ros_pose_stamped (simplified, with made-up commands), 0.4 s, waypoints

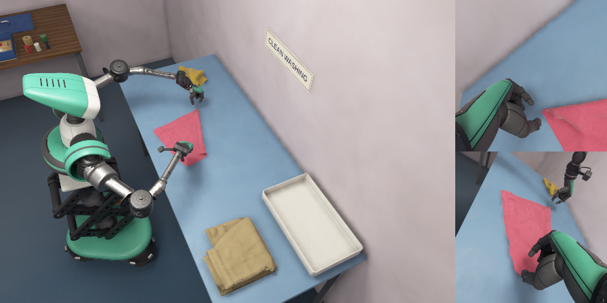R 490 -153 880, 1 2 -100, 42 91 3, 17, tips 15 25 124, 15 70 125, 6 43 74, -10 40 66, -22 39 59. L 715 222 870, -12 -1 -99, -99 -9 12, 17, tips 15 -25 125, 15 -69 126, 7 -44 75, -10 -40 66, -22 -39 59. Base. Camera 190 -1274 2320, 28 57 -77, 91 -42 2
right_pose: {position: {x: 0.4902, y: -0.1530, z: 0.8801}, orientation: {x: 0.214, y: 0.977, z: 0.013, w: 0.003}}
right_gripper: {position: 0.0169}
right_thumb: {thumb_x: 0.0147, thumb_y: 0.0245, thumb_z: 0.1241}
right_index: {index_x: 0.0154, index_y: 0.0696, index_z: 0.1252}
right_middle: {middle_x: 0.0064, middle_y: 0.0433, middle_z: 0.0738}
right_ring: {ring_x: -0.0099, ring_y: 0.0401, ring_z: 0.0658}
right_little: {little_x: -0.0215, little_y: 0.0391, little_z: 0.0594}
left_pose: {position: {x: 0.7152, y: 0.2217, z: 0.8696}, orientation: {x: 0.737, y: -0.673, z: -0.042, w: 0.046}}
left_gripper: {position: 0.0168}
left_thumb: {thumb_x: 0.0148, thumb_y: -0.0246, thumb_z: 0.1245}
left_index: {index_x: 0.0154, index_y: -0.0692, index_z: 0.1255}
left_middle: {middle_x: 0.0066, middle_y: -0.0438, middle_z: 0.0747}
left_ring: {ring_x: -0.0098, ring_y: -0.0405, ring_z: 0.0660}
left_little: {little_x: -0.0217, little_y: -0.0393, little_z: 0.0593}
base: {forward: 0.0000, left: 0.0000, turn_left: 0.000}

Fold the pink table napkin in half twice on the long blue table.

right_pose: {position: {x: 0.4897, y: -0.1519, z: 0.8773}, orientation: {x: 0.152, y: 0.988, z: 0.007, w: 0.000}}
right_gripper: {position: 0.0172}
right_thumb: {thumb_x: 0.0147, thumb_y: 0.0238, thumb_z: 0.1244}
right_index: {index_x: 0.0153, index_y: 0.0697, index_z: 0.1252}
right_middle: {middle_x: 0.0063, middle_y: 0.0428, middle_z: 0.0741}
right_ring: {ring_x: -0.0099, ring_y: 0.0401, ring_z: 0.0657}
right_little: {little_x: -0.0213, little_y: 0.0392, little_z: 0.0594}
left_pose: {position: {x: 0.6755, y: 0.2114, z: 0.8825}, orientation: {x: 0.663, y: -0.748, z: -0.024, w: 0.024}}
left_gripper: {position: 0.0171}
left_thumb: {thumb_x: 0.0149, thumb_y: -0.0244, thumb_z: 0.1245}
left_index: {index_x: 0.0153, index_y: -0.0693, index_z: 0.1255}
left_ring: {ring_x: -0.0098, ring_y: -0.0406, ring_z: 0.0656}
left_little: {little_x: -0.0212, little_y: -0.0394, little_z: 0.0588}
base: {forward: -0.0002, left: 0.0000, turn_left: 0.000}
